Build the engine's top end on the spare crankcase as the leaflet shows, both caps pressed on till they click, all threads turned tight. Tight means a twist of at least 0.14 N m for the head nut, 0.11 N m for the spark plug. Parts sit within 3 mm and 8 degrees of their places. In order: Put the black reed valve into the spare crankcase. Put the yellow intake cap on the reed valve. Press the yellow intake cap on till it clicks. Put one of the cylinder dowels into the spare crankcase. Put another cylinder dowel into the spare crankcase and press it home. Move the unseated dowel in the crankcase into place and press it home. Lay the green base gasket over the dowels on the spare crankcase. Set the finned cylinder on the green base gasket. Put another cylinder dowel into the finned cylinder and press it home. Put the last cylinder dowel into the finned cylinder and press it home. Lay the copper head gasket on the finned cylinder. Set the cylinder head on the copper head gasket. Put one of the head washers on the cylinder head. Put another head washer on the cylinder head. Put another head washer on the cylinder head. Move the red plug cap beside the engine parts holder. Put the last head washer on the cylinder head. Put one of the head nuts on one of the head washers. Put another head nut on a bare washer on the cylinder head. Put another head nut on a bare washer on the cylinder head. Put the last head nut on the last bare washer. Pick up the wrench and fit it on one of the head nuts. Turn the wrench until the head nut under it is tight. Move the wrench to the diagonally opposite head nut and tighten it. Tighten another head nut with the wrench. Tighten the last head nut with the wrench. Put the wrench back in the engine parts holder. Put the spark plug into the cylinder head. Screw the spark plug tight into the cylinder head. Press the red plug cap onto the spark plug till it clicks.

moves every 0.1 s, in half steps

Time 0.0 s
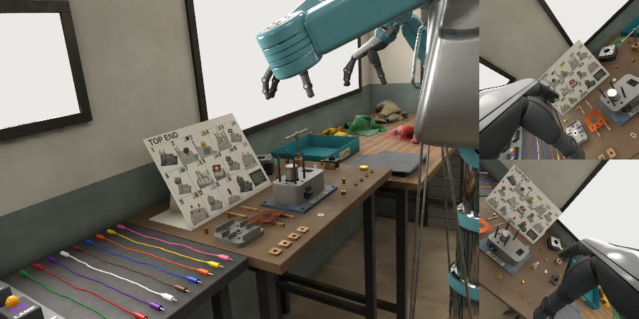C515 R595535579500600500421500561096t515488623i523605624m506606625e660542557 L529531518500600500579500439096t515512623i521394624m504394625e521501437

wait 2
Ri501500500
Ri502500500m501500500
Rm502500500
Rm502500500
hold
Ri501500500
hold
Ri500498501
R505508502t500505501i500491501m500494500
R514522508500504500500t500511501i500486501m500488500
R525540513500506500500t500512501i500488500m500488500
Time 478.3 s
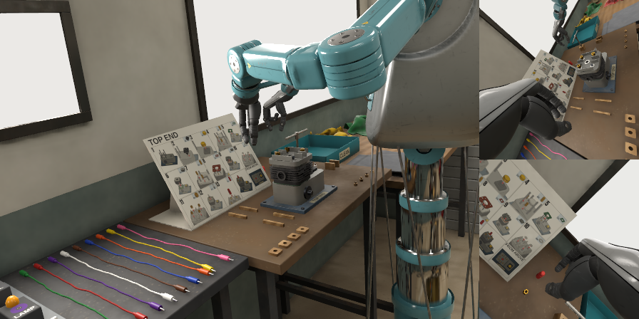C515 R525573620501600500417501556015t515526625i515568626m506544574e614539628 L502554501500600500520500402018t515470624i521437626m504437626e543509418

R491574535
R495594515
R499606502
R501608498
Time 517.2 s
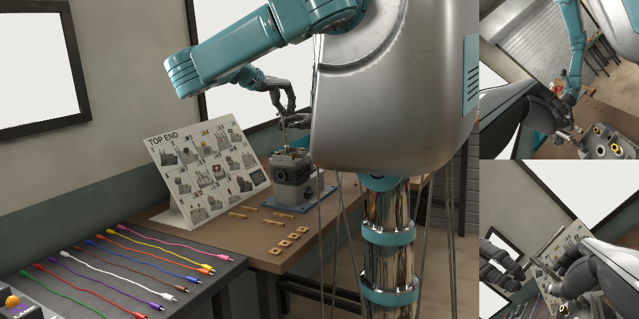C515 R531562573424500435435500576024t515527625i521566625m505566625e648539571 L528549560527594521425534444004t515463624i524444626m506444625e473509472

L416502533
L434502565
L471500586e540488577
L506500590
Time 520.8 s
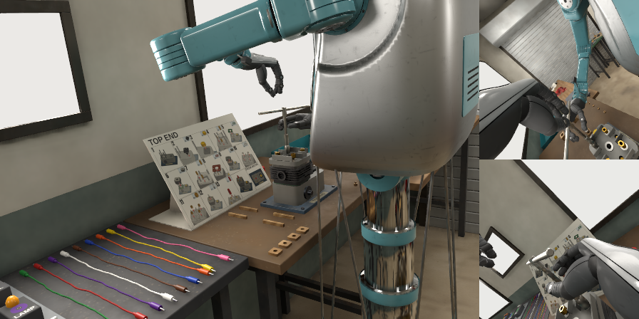C515 R531562573424500435435500576024t515527625i521566625m505566625e648539571 L524531556527594521425534444004t515463624i524444626m506444625e468499468

L535466480
L523480488
hold
hold
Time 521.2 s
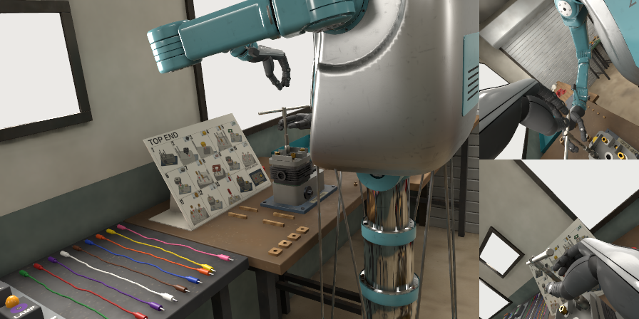C515 R531562573424500435435500576024t515527625i521566625m505566625e648539571 L528528554527594520425534444004t515463624i524444626m506444625e467495467

hold
R500502500
Rt500504500i500497500m500498500 L500500500
R500502500t500506500i500495500m500495500
Rt500506500i500495500
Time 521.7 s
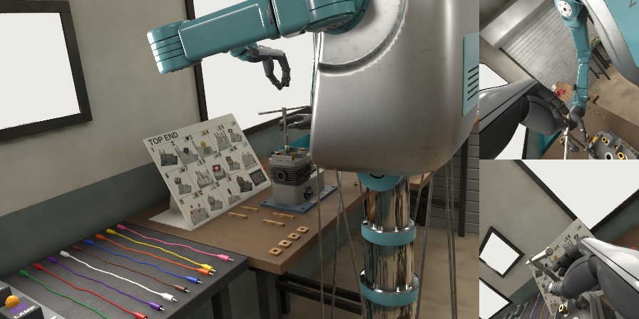C515 R531562573424500435435500576019t515530625i521563625m505564625e648539571 L528528554528594520425534444004t515463624i524444626m506444625e467496467

Rt500506500i500495500m500495500
Rt500505500i500495500m500495500
Rt500504500i500495500m500495500
Rt500504499i500497500m500499500
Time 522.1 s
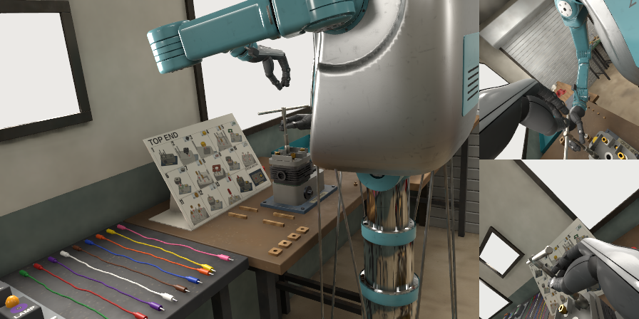C515 R531562573424500435435500576007t515535625i521558626m505558625e648539571 L528528554528594520425534444004t515463624i524444626m506444625e467496467

Rt501510497i500494498m500498499
Rt502517494i499491496m500496498
hold
Rt501516494i499490496m500495498
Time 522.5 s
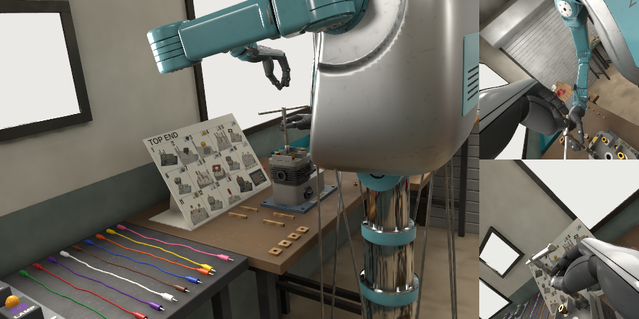C515 R531562573424500435435500576004t515538624i521557625m504557625e648539571 L528528554528594520425534444004t515463624i524444626m506444625e467496467

Rt501517494i500488496m500494498
Rm500494497
hold
R502494501t501515495i499490496m500495498
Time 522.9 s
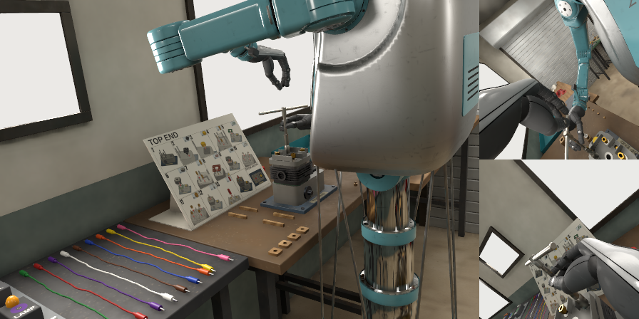C515 R531562573424500435435500576004t515538624i522556625m504557625e648539571 L528528554528594520425534444004t515463624i524444626m506444625e467496467

R500482500t501513495i499492496m500496498
R500470500t501512496i499493497m500497499
R500466500t501510497i499494498
R498472495499496497500t502512496i499492497m500496498
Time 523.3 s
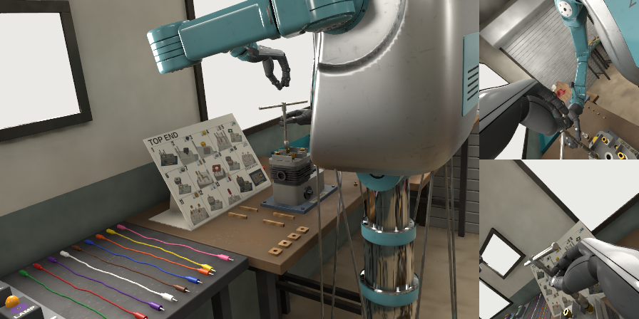C515 R531558573424500435435500576004t515538624i521557625m504557625e649537572 L528528554528594520425534444004t515463624i524444626m506444625e467496467

R493482486496490494500t502513496i500491497
R491492476493484490500
R488500468489480484500
R486502463488476482500t502512496
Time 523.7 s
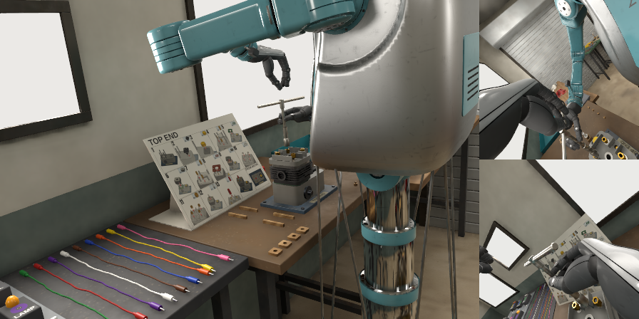C515 R529556568431502428428509569004t515538624i522557625m504557625e647532581 L528528554528594520425534444004t515463624i524444626m506444625e467496467

R486502463488476482500t502511496i499492497
R485502465488476482500t502510496i499493497
R486502463488476482500t501510497
R489506471492478483500t502511496i499492497
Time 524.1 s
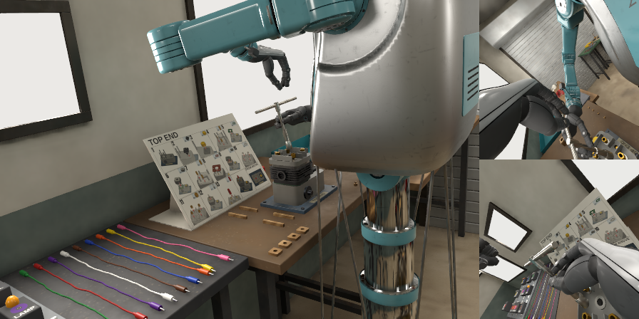C515 R526556560445503417419524554004t515538624i521557625m504557625e639524593 L528528554528594520425534444004t515463624i524444626m506444625e467496467

R494508480494486489500t502516494i499489496m501494497
R496508489496492494500t502518494
R498502495499496497500t502517494i499488496
hold
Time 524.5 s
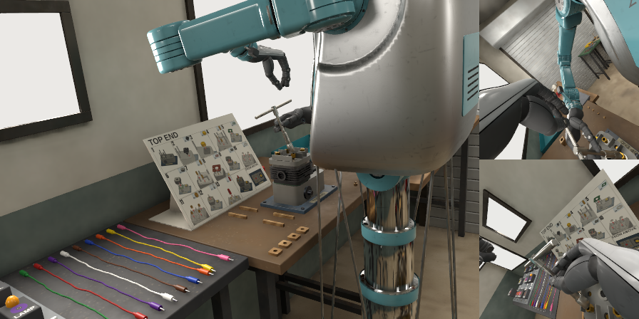C515 R526558557451503413417531547003t515539624i520557625m504557625e634522597 L528528554528594520425534444004t515463624i524444626m506444625e467496467

Rt502516494i500488495
Rt502515495
R501500498499500502500t502513495i500490496m500495498
R501500498495496507500
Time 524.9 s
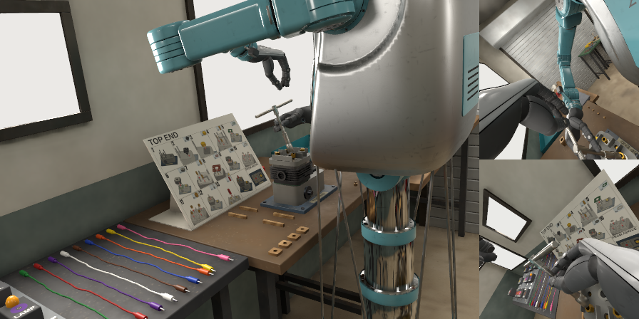C515 R526558557452503413417530547004t515538624i521556625m504557625e634522597 L528528554528594520425534444004t515463624i524444626m506444625e467496467

R502502496491492509500i499491497
R501502498494494508500
Rt502515495i499489496
hold
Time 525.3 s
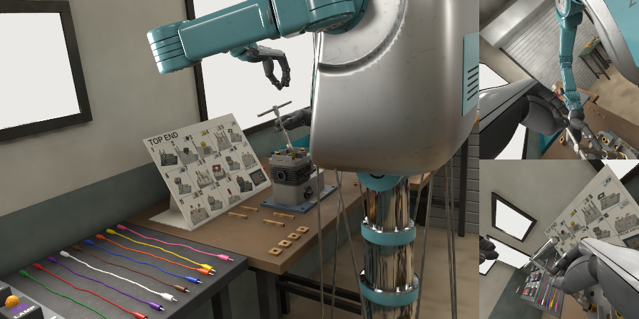C515 R526558556455497411414528543004t515538624i521557626m504557625e633524595 L527528554528594520425534444004t515463624i524444626m506444625e467496467

hold
R500502500502504496500t502514495
R499504502503506493500
R500504500t502512496i500490496
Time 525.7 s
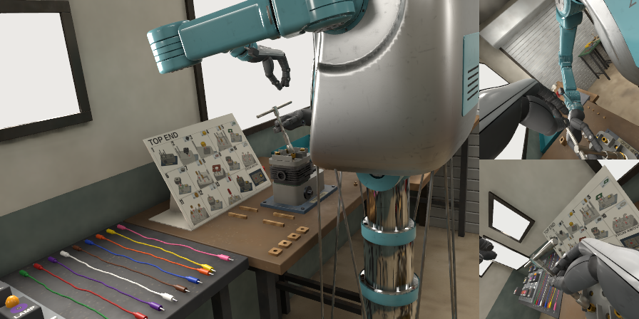C515 R526558556453500412416529545004t515538624i520557625m504557625e634524596 L527528554528594520425534444004t515463624i524444626m506444625e467496467

R500504500
R503504499501500498500
R505502498
R506500496
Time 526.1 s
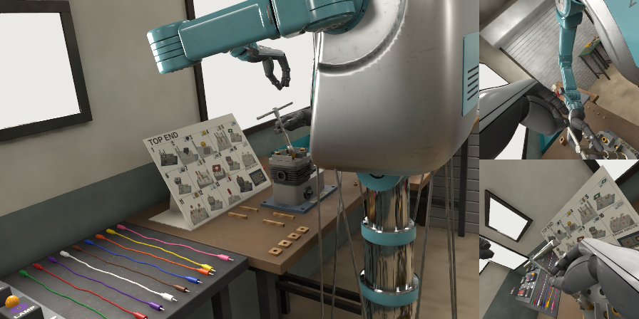C515 R526559556452501412416530546004t515538624i521557625m504557625e634523596 L527528554528594520425534444004t515463624i524444626m506444625e467496467

R506500496
R506498496502500505500
R508498497503500508500
R511498496505500513500
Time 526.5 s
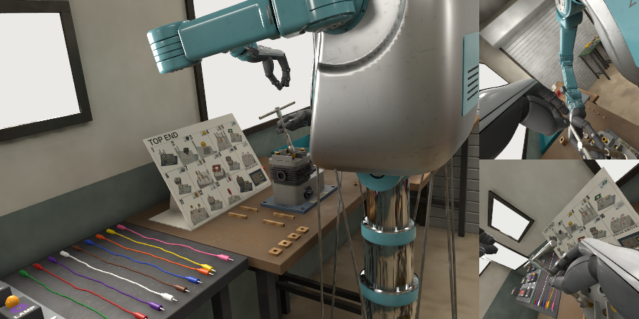C515 R528559555452501412416527546004t515538624i521556625m504557625e636524594 L527528554528594520425534444004t515463624i524444626m506444625e467496467

R513498495506500516500
R513500495507500518500
R513500495507500518500
R511500494506500516500
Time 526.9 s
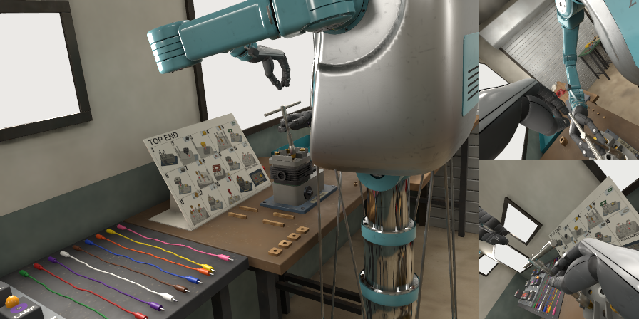C515 R530558554452499412413514547004t515538624i521556625m504557625e639528590 L528528554528594520425534444004t515463624i524444626m506444625e467496467

R511502494506500516500
R511502496506500516500
R511502496506500516500
R507502499504500511500e507514484
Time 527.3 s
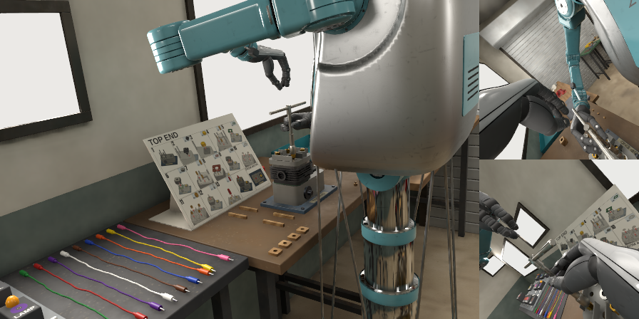C515 R532558553453498412412502547004t516538624i521556625m504557625e641531586 L528528554528594520425534444004t515463624i524444626m506444625e467496467

R503504499
hold
hold
hold
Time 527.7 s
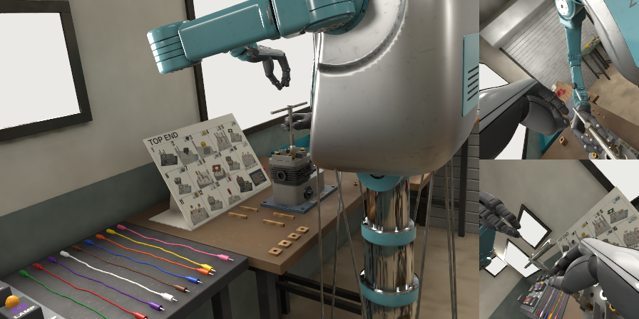C515 R533558553453497412412499547004t516538624i521556625m504557625e641532585 L528528554528594520425534444004t515463624i524444626m506444625e467496467

R501502498500508500500
R503502497500516500500
R503502497501520498500
R503502497501518498500
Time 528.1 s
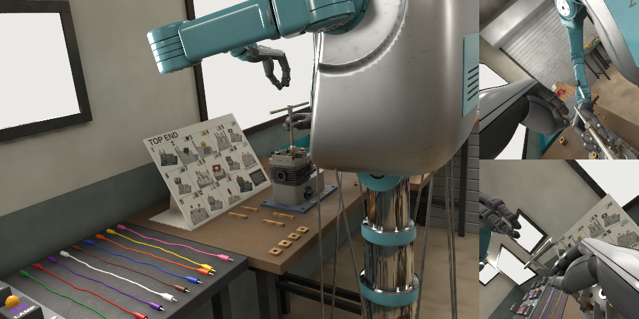C515 R533558553445497417417499555004t516538624i521557625m504557625e645534581 L528528554528594520425534444004t515463624i524444626m506444625e467496467

R503504499500516500500
R501504498500514500500t500512496
R501504498498512499500
R501502498499510497500
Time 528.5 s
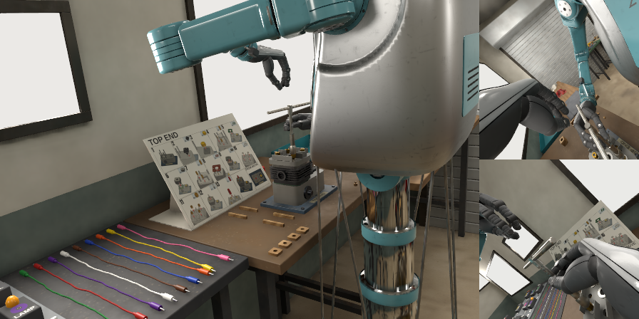C515 R533558553436497423423499564004t516538624i521557625m504557625e648536574 L528528554528594520425534444004t515463624i524444626m506444625e467496467

hold
R500502500500502500500
R500504500
hold
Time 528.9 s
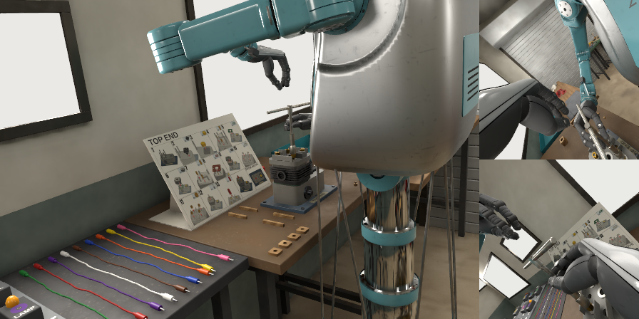C515 R533558553435497424424499565004t516538624i521557625m504557625e649537573 L528528554528594520425534444004t515463624i524444626m506444625e467496467

hold
R498492499
R496482498499496497500
R494482499500486496500
R492490499501476492500
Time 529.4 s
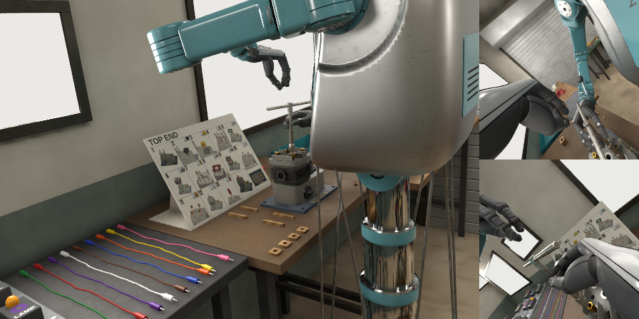C515 R532556552438498422422500562004t515538624i521556625m504557625e648535577 L528528554528594520425534444004t515463624i524444626m506444625e467496467

R488496501500470489500
R487498501499468487500
R485500500501466487500
R486500498501466487500
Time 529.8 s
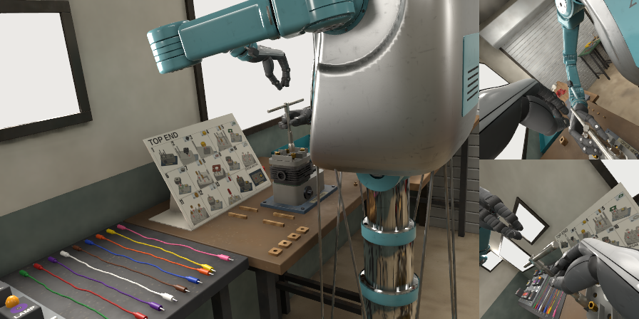C515 R531556552457503410410507543004t515538624i521556625m504557625e638526592 L528528554528594520425534444004t515463624i524444626m506444625e467496467

R487500501501466487500
R487500501501466487500
R485500500501466487500
R484500497501466487500
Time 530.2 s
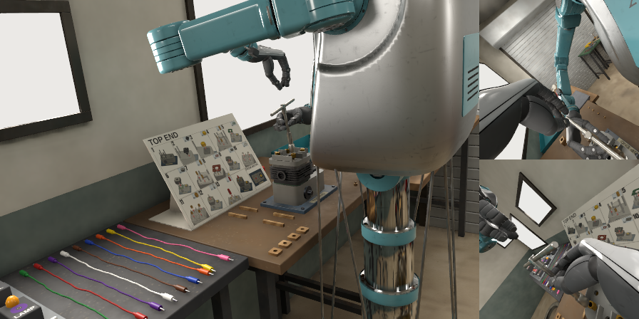C515 R529556551478506403404515522004t515538624i521556625m504557625e625521600 L528528554528594520425534444004t515463624i524444626m506444625e467496467

R485500495501466487500
R485500495500466489500
R484500497500468489500
R486500498501468487500e431486507
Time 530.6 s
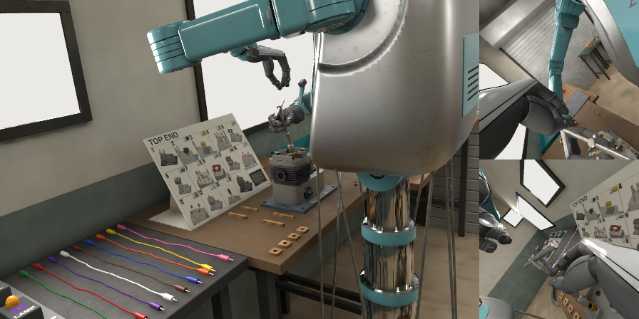C515 R527557551503507400403523498004t515538624i521556625m504557625e612519603 L528528554528594520425534444004t515463624i524444626m506444625e467496467

R490504498502474490500e444488504
R493506497501484494500e461496500
R496504498499492497500
R498500499
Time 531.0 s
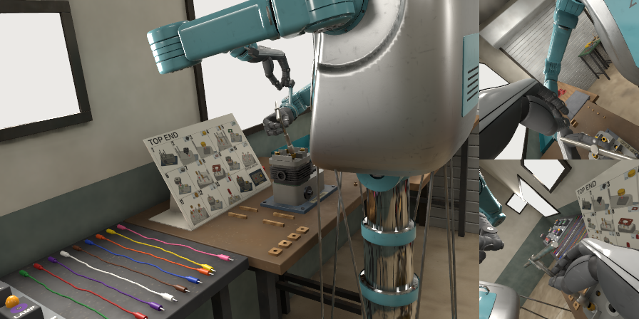C515 R525558550520506402406529482004t515538624i521556625m504557625e603517603 L527528554528594520425534444004t515463624i524444626m506444625e467496467

hold
hold
hold
R498502499503498497500
R496506498504496495500
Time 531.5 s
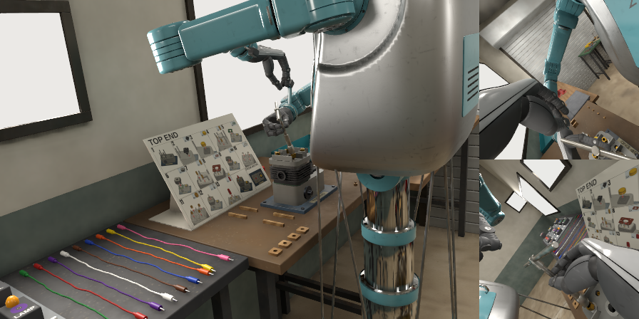C515 R525558550521507403407531482004t515538624i521556625m504557625e602517603 L528528554528594520425534444004t515463624i524444626m506444625e467496467

R496506498503496497500e483488503
R498504499e488488503
R502502501
R505502502
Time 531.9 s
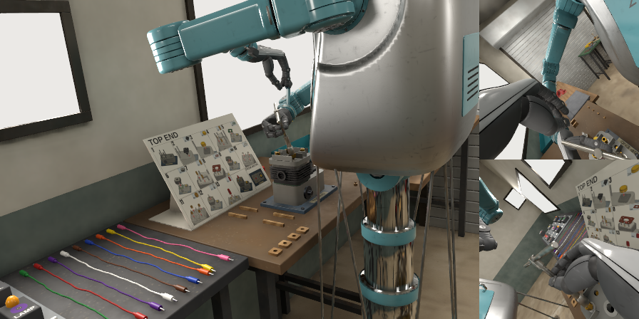C515 R525559550523508403407531481004t515538624i521556625m504557625e600515604 L527528554528594520425534444004t515463624i524444626m506444625e467496467

R507500503
R507500505
R507500505498500504500
R509502504497500507500
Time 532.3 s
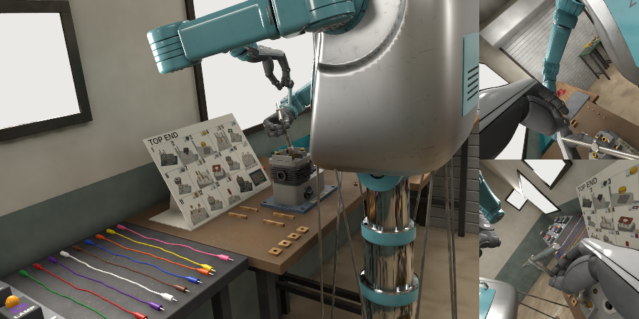C515 R526559551522508403406529481004t515538624i521556625m504557625e601516604 L527528554528594520425534444004t515463624i524444626m506444625e467496467

R511502505493500510500
R512500507492500514500
R514502508491500516500
R515502506492500518500
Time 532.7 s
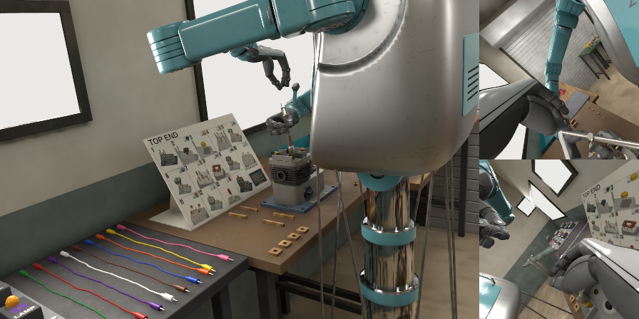C515 R529558552522504402404518479004t515538624i521556625m504558625e603518603 L528528554528594520425534444004t515463624i524444626m506444625e467496467

R513502506492500518500
R513504506491500516500
R510504507492500514500
R511504505494500515500
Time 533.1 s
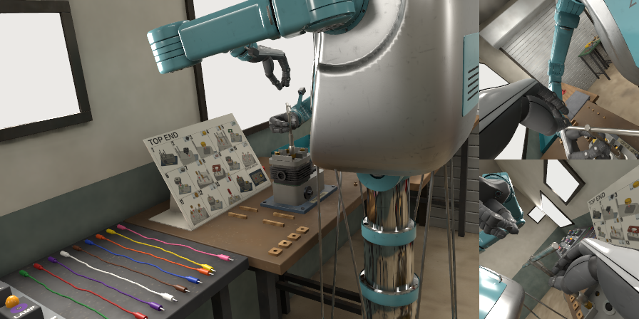C515 R531558553521501402402506479004t515538624i521556625m504557625e605522601 L528528554528594520425534444004t515463624i524444626m506444625e467496467

R507504503496500509500
R504506502498500504500
hold
hold
R500504500500500500500
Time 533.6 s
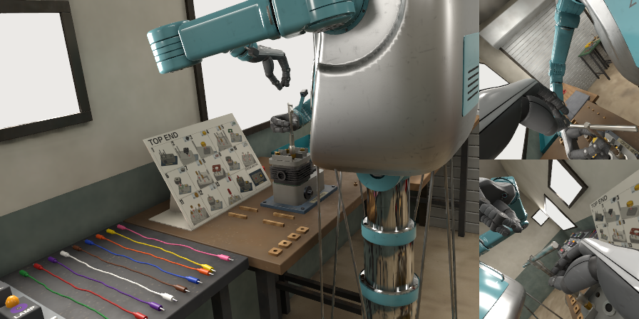C515 R532558553521500402402502479004t515538624i521556625m504557625e605523600 L528528554528594520425534444004t515463624i524444626m506444625e467496467

hold
hold
R500498500
R500492500
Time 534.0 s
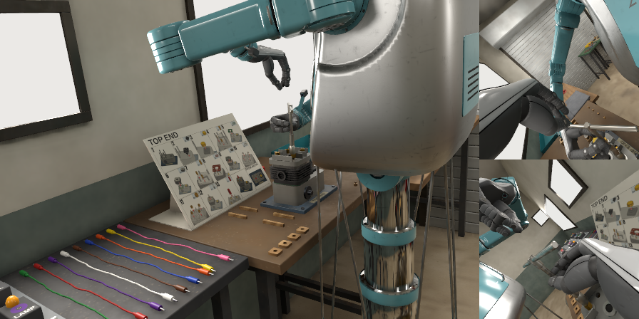C515 R532558553521500402402502479004t515538624i521556625m504557625e605523600 L528528554528594520425534444004t515463624i524444626m506444625e467496467

R500492500
hold
hold
hold
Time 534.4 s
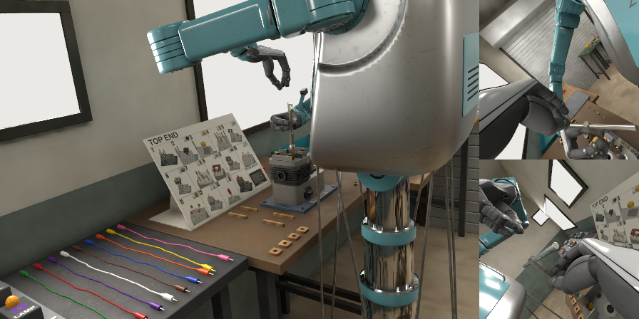C515 R532557553521500402402502479004t515538624i521556625m504557625e605523601 L528528554528594520425534444004t515463624i524444626m506444625e467496467

R493498497504498491500
R485500494508498482500
R481500489513498475500
R479500488514496473500
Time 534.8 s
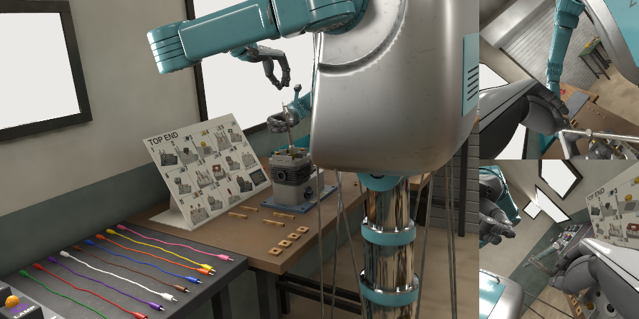C515 R529558552523503403404517478004t515538624i521556625m504557625e603520602 L528528554528594520425534444004t515463624i524444626m506444625e467496467

R478498490514496473500
R481500489513498475500
R485502494511500481500
R491504496507500488500
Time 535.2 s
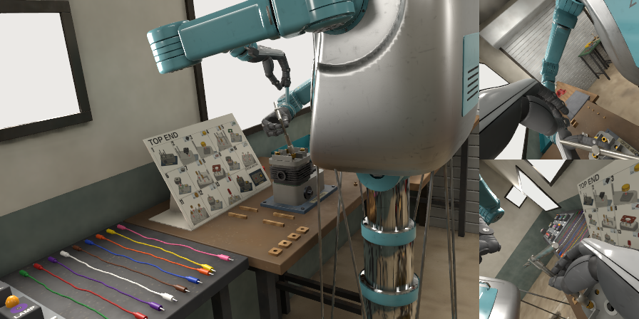C515 R525558550525507404408534478004t515538624i521556625m504557625e599515604 L527528554528594520425534444004t515463624i524444626m506444625e467496467

Re488490503
Rt502512496i500492497m500494497
hold
hold
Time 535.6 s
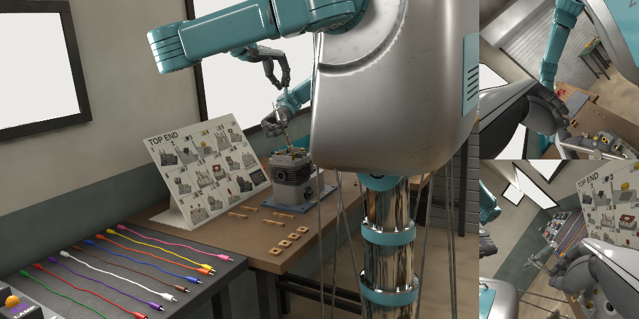C515 R525558550526508404409535479004t515538624i521556625m504557625e598513604 L528528554528594520425534444004t515463624i524444626m506444625e467496467

hold
hold
R501500498
Ri499491497
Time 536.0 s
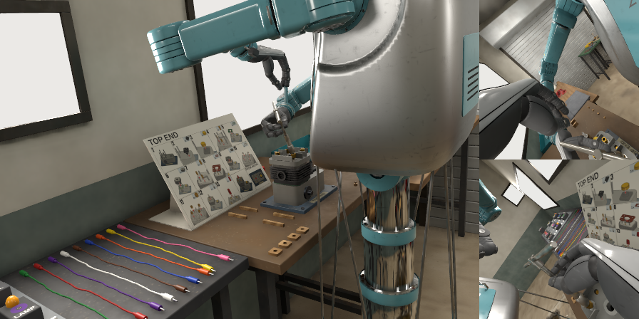C515 R525558550526508404409535479004t515538624i521556625m504557625e598513604 L528528554528594520425534444004t515463624i524444626m506444625e467496467

hold
hold
R502498501499506502500
R504500502499512506500e522496505
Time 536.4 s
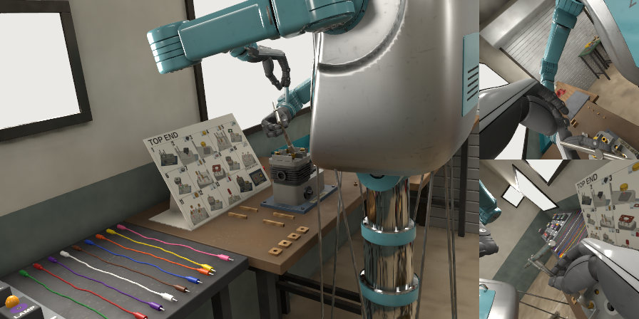C515 R525558550523508403408534481004t515538624i521556625m504557625e599514604 L527528554528594520425534444004t515463624i524444626m506444625e467496467

R504502502499512506500t502511497i499492497
R504502502500510504500
Rt502510497m501495498
R500500500500502500500t501510497i500493497m501496498
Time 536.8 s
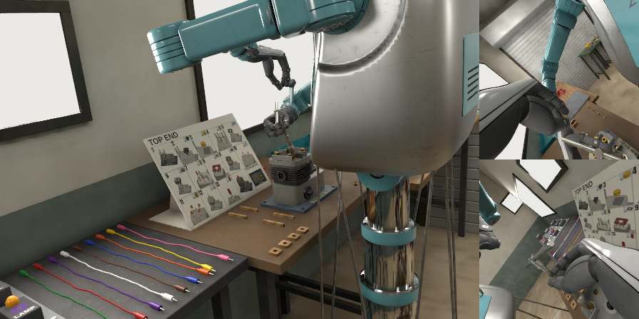C515 R525559550517509402406531487004t516537625i521556625m504557625e602513605 L528528554528594520425534444004t515463624i524444626m506444625e467496467

Rt501508497
Ri500494498m500497499
hold
R500500500497496501500t501513496i499491497m500495498
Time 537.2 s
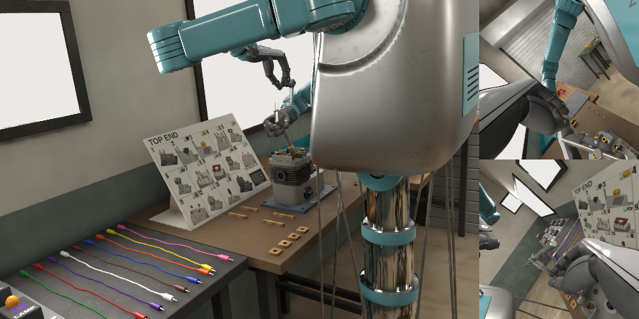C515 R525559550517509402406531487005t515537624i521556625m504557625e602513605 L528528554528594520425534444004t515463624i524444626m506444625e467496467

R499498502493488501500t502515495i499489496m500494497
R499498502491486500500
R496498498493488501500i499490496
R496500498496492500500t501514495
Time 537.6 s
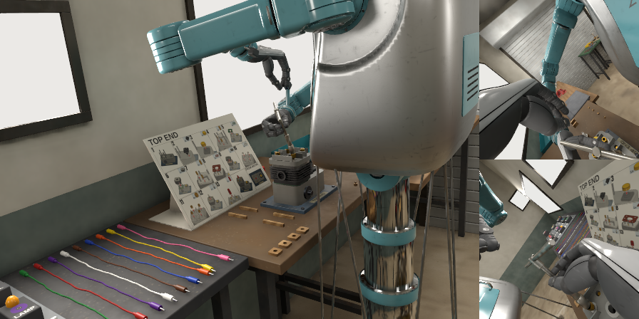C515 R525558550525504403407530477004t515537624i521556625m504556625e598515604 L527528554528594520425534444004t515463624i524444626m506444625e467496467

R496504498t501513496i500491497m500495498
hold
hold
Rt501512496
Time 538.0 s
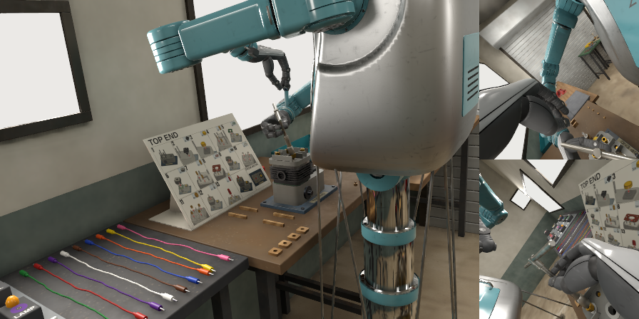C515 R525559550526503404408530476004t515537624i521556626m504557625e596516603 L528528554528594520425534444004t515463624i524444626m506444625e467496467

Rt501510497i499493497m501496498
R500500500t501508497i499494497
Rt501507498i499495498m500497499
R502500501502502501500
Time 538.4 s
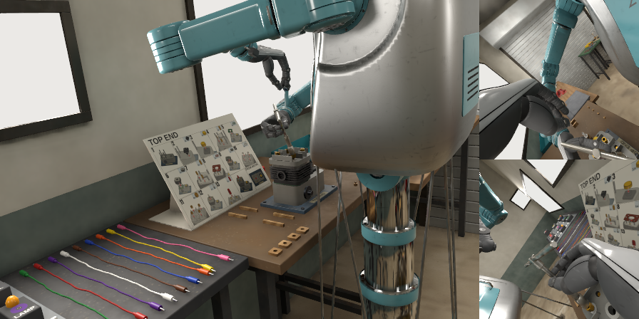C515 R525559550526503404408530476004t515537624i521556625m504557625e596516603 L528528554528594520425534444004t515463624i524444626m506444625e467496467

R506500501504506500500t501512496i500492497m500496498
R507500503t502515495i500490496m501495497
R507500503t502514495
Rm500495498
